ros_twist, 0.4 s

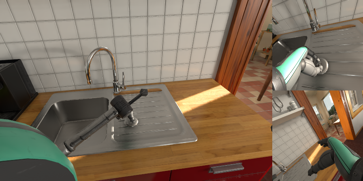R 491 -55 1187, 30 89 -33, 95 -25 18, 96, tips 15 -12 123, 21 106 124, 4 106 125, -13 107 122, -28 104 102. L 476 409 931, 32 -12 -94, -36 -93 0, 7, tips 17 -31 124, 16 -61 125, 6 -45 63, -10 -43 56, -22 -42 50. Camera 94 56 1406, 66 54 -52, 62 -79 -3

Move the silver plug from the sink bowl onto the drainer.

right_twist: {linear: {x: 0.000, y: 0.000, z: 0.000}, angular: {x: 0.00, y: 0.00, z: 0.00}}
right_gripper: {position: 0.096}
right_thumb: {thumb_x: 0.000, thumb_y: 0.000, thumb_z: 0.000}
right_index: {index_x: 0.000, index_y: 0.000, index_z: 0.000}
right_middle: {middle_x: 0.000, middle_y: 0.000, middle_z: 0.000}
right_ring: {ring_x: 0.000, ring_y: 0.000, ring_z: 0.000}
right_little: {little_x: 0.000, little_y: 0.000, little_z: 0.000}
left_twist: {linear: {x: 0.000, y: 0.000, z: 0.003}, angular: {x: 0.00, y: 0.00, z: 0.01}}
left_gripper: {position: 0.013}
left_thumb: {thumb_x: -0.001, thumb_y: 0.033, thumb_z: 0.006}
left_index: {index_x: -0.003, index_y: -0.032, index_z: 0.006}
left_middle: {middle_x: 0.000, middle_y: 0.000, middle_z: 0.000}
left_ring: {ring_x: 0.000, ring_y: 0.000, ring_z: 0.000}
left_little: {little_x: 0.000, little_y: 0.000, little_z: 0.000}
